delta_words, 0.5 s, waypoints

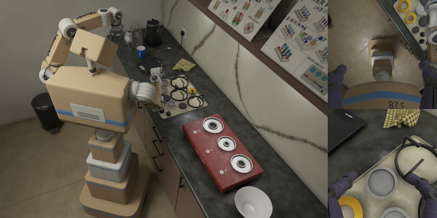R 35 1249 1572, 24 71 66, 94 0 -34, 90, tips 0 -54 146, 0 53 146. L -258 878 1370, 0 100 0, 97 0 -23, 126, tips 0 75 146, 0 -74 147. Base. Camera 1333, 2 72 70, 100 -3 0

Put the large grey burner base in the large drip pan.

R right 1 down 57 away 2 ccw 1 open 1t500500500i500500500 L right 0 tipaway 0 B500500500
